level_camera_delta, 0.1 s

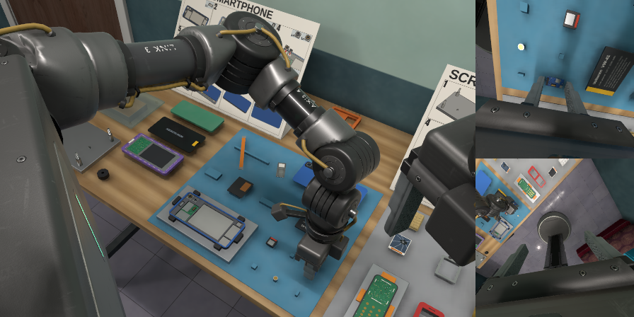R 161 305 159, 0 100 0, 43 0 -90, 110. L 146 765 434, 0 100 0, 58 0 81, 40. Base. Camera 787, -1 73 69, 100 1 0

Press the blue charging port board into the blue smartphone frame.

R500500500 L500501499500500500500 B500500500
